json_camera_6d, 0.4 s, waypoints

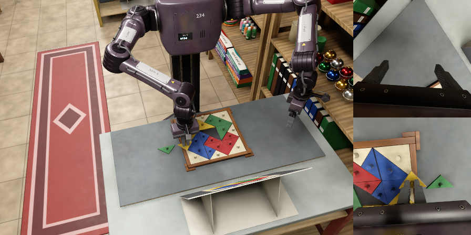R 39 110 1356, 5 67 74, -97 21 -13, 8. L 493 -4 1309, 5 67 74, -52 65 -55, 100. Base. Camera 1153, -5 -67 -74
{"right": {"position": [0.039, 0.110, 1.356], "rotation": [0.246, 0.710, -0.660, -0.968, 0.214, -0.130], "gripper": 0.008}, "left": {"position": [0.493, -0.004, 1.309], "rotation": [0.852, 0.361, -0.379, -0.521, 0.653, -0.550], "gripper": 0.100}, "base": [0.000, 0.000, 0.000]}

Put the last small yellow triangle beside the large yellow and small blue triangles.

{"right": {"position": [0.117, 0.055, 1.403], "rotation": [0.247, 0.712, -0.657, -0.968, 0.215, -0.131], "gripper": 0.006}, "left": {"position": [0.493, -0.004, 1.310], "rotation": [0.852, 0.360, -0.379, -0.521, 0.652, -0.552], "gripper": 0.100}, "base": [0.000, 0.000, 0.000]}
